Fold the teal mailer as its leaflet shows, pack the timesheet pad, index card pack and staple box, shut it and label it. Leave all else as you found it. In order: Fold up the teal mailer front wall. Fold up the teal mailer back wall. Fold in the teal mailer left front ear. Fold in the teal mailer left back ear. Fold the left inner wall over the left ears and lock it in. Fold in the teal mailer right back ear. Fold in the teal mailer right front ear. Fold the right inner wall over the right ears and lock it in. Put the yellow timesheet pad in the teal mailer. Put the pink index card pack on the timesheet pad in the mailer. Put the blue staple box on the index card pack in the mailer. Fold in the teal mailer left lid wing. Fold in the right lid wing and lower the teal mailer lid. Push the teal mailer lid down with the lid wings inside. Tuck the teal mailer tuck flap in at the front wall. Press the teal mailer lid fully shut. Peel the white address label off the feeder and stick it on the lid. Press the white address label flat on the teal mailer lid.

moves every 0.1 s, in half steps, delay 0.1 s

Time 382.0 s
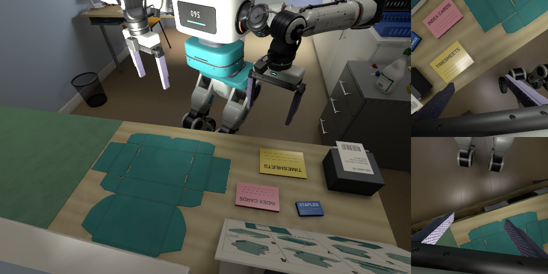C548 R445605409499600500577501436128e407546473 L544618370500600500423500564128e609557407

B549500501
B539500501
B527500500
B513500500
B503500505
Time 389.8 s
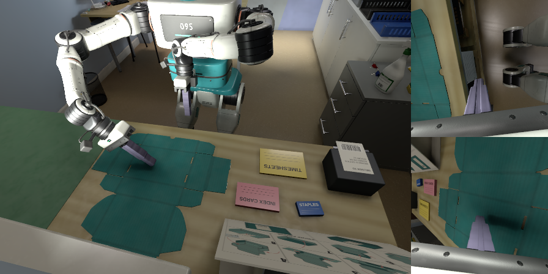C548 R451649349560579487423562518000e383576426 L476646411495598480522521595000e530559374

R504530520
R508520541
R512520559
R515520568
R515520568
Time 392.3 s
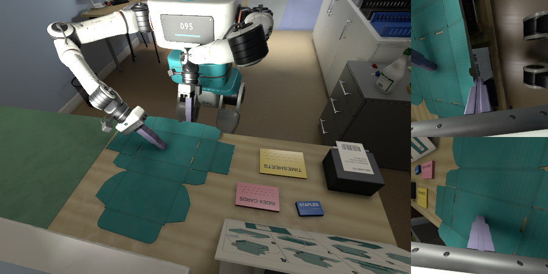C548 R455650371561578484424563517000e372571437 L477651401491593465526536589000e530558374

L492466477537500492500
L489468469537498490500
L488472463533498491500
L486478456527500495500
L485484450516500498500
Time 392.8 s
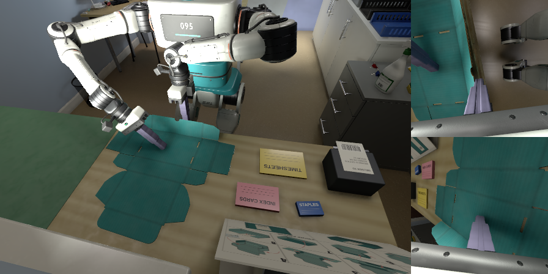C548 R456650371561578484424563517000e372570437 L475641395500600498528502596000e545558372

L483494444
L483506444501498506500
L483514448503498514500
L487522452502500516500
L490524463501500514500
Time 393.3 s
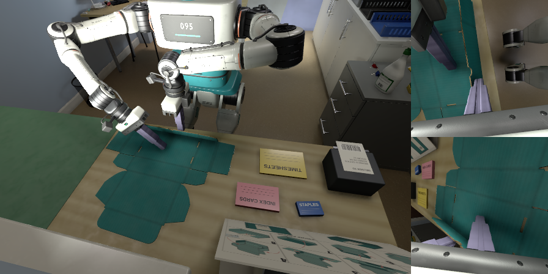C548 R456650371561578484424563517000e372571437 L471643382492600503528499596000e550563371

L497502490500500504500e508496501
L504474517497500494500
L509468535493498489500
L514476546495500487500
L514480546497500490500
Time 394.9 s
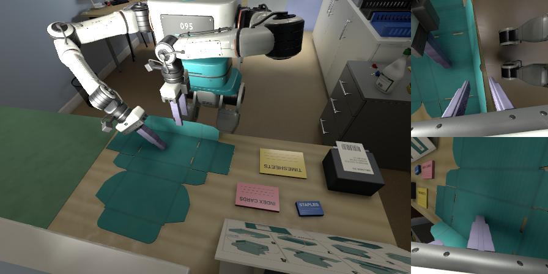C548 R455650371561578485424562518000e372570437 L473634390499600500527500596048e546557373

R474426483499500494500 L497556492492502501500e488516497
R452432481497504488526 L492552481490502503474e490516497
R444438478496504483500 L494550481494500503500
R442440478496504481511 L497544488498500502489
R440444478496504481500 L499526494
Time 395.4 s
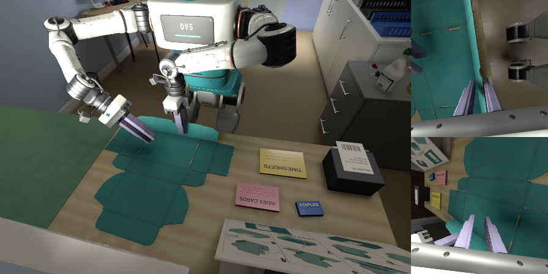C548 R445632367567572482431570518036e366569446 L472648387498600493528507596014e543562372

R436448478494504479503 L502516502500500498488
R432458479492504475500
R427468483489502471500 L502504504502500500500
R423476484489502469500 L504496500503500506500
R419478484489502469500 L504486498507502515500
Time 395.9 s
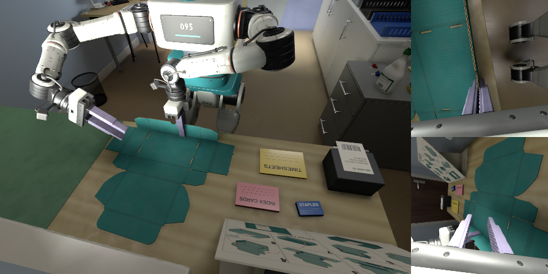C548 R426620361582552475450585514040e362577453 L472650386497600493528508596002e545562372

R421478484487502467500 L505478494506502519500
R423482484487500469500 L503478494506502519500
R437498488490500475500 L501478494506502519500
R455516489492502481500 L503480494506502517500
R479540494495502487500 L502488496503502510500
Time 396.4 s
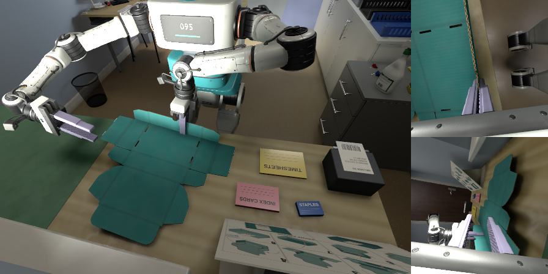C548 R406616358592525470476597504040e366588448 L473645385481598498529507596002e560563372

R498560496
R506568497
R506566499
R504542498
hold
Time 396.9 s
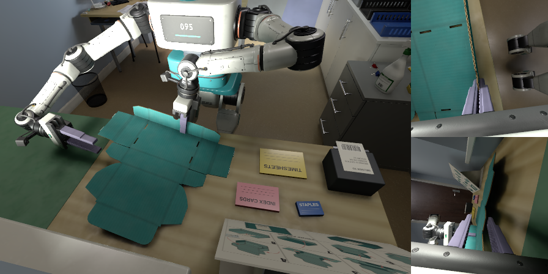C548 R405632357593520470480598503040e371596443 L473644384479598499529508595002e560563372

hold
hold
R535508487e500496498
R571516477500500500497
R583518474
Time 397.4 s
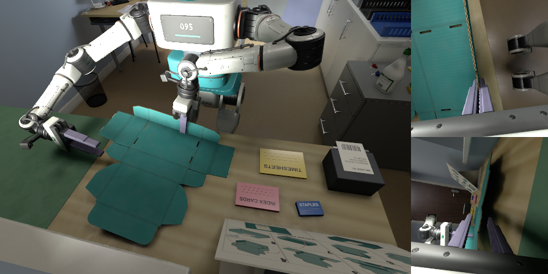C548 R411633355593521470479598503040e372596442 L473644384479598499529508595002e560563372

R579518474
R571516477500500500488
R558514482500500500472
R531508489
R513502495
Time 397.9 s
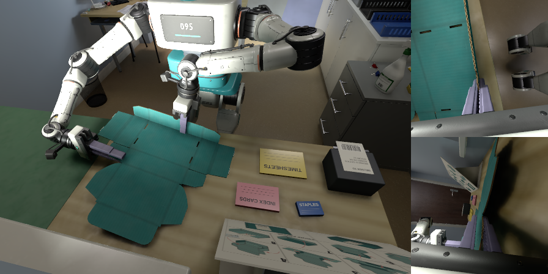C548 R430638349593520470479598503008e375599440 L473644384479598499529508596002e561563372

hold
R500498500498500502500
R500494502481496508500
R502488502463492512500
R504486500454490514500
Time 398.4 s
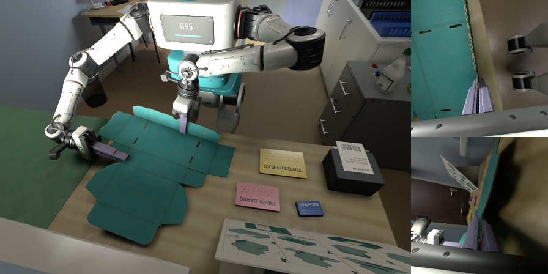C548 R430637349593521470475597492008e374599441 L473644384478598499529508595002e561563373

R504484502454488514500
R504484504456488516500
R505486507456488516500
R507486509456486518500e491490505
R507486511456484518500e494488501
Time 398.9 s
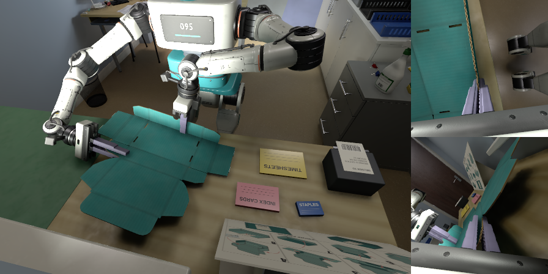C548 R432632349593521470466580450011e372598442 L474644385479598499529507595002e561564372

R507490513460480520497 L498500500
R506496517463476527506 L498502498500500500500
R506500517467474531500 L498504498500500498500
R505502515471472531500 L498504498498500498500
R504510517471474533500 L498508500498500496500
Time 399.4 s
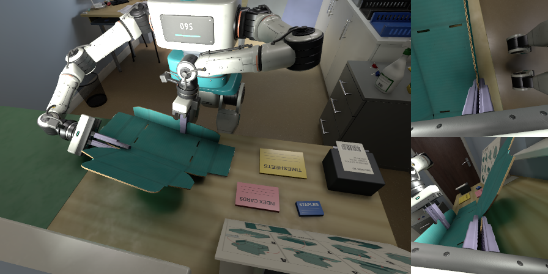C548 R433630353592532479465549420009e372594440 L473644385481598499529507595002e559563372

R502520518468476535500 L496512500497500492500
R498530522469480533509 L494516501497502488500
R498538520469484533500 L494518499495502487500
R500546520471490533508 L494520499493500485500
R500546520475496530490 L496520500493500485500
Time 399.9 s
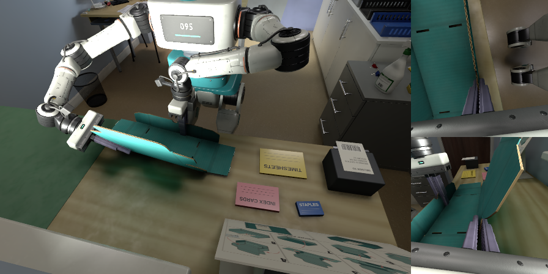C548 R432637358582555483472512405009e368590445 L473649385492600495530507595002e548563371

R501530514488502517500 L496512500497502492500
R503514506502506504500
L500504500500500500500
hold
hold
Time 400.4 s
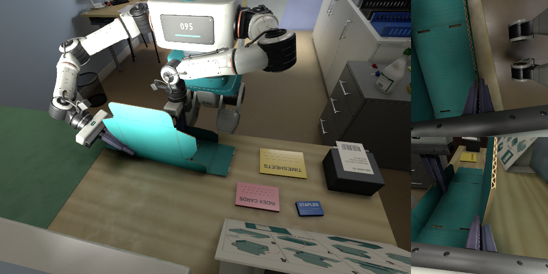C548 R432643360576561477470502405003e366589448 L472650385498600493530508595002e544563371

R502500498502502500500
hold
hold
L500500500
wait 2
R502500500
L500500500
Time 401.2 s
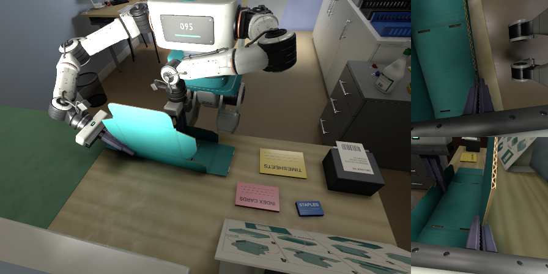C548 R432643360576561478470503405002e366589448 L473650385498600493530507595002e544563371

hold
hold
hold
L500500500500500500538
hold
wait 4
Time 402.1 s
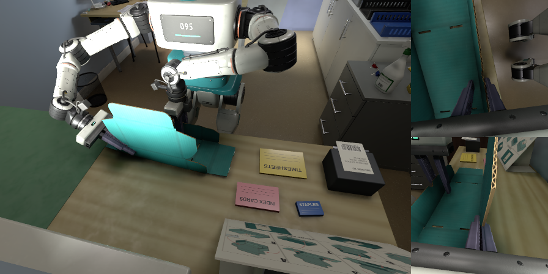C548 R432643360576561478469504405002e366589448 L473650385498600493531507595040e544563371

L500492500
L500456504
L507424509500500500469
R500504500 L527420513
R500508500 L549434513504500504460
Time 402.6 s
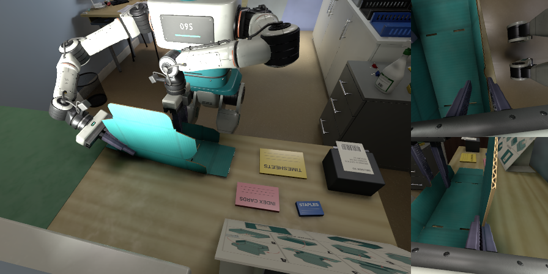C548 R432643360576561478469504405002e366589448 L474639386497600493531508595040e549557373

R500510500 L571462513512500517500e625496516
R500508500 L587490513517500530500
L587506513521500536500
L571518511521500534500
L537544508512500521500
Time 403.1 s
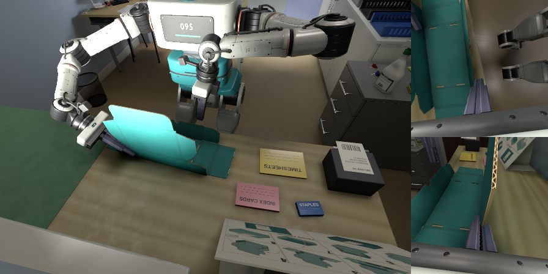C548 R432644360576561478469504405002e366590448 L495633390474596506530502595000e591565385

L508564503505500509500
L501562490
L507546473
L513524451
Re500500498 L512506435e500496500
